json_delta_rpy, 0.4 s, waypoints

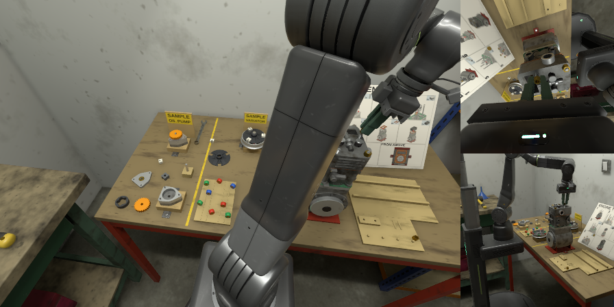R 406 -272 1152, 4 24 -97, -99 16 0, 12. Base. Head 9 46. Camera -89 11 1517, 69 11 -72, 15 -99 0

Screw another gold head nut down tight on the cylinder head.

{"arm": {"position": {"x": 0.0, "y": -0.9, "z": -2.2}, "grip": 0.00}, "head": {"pan": -0.2, "tilt": -0.1}}
